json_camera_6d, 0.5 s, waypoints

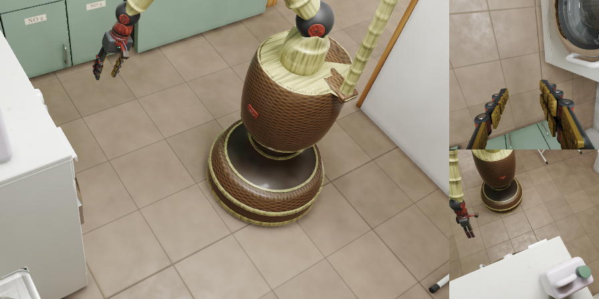R -440 -288 1844, -43 60 68, -80 10 -59, 55. Camera 1912, 16 -62 -77
{"arm": {"position": [-0.440, -0.288, 1.844], "rotation": [0.423, 0.795, -0.434, -0.799, 0.103, -0.592], "gripper": 0.055}}

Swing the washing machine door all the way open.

{"arm": {"position": [-0.511, -0.265, 1.835], "rotation": [0.717, 0.683, 0.135, -0.375, 0.543, -0.751], "gripper": 0.055}}
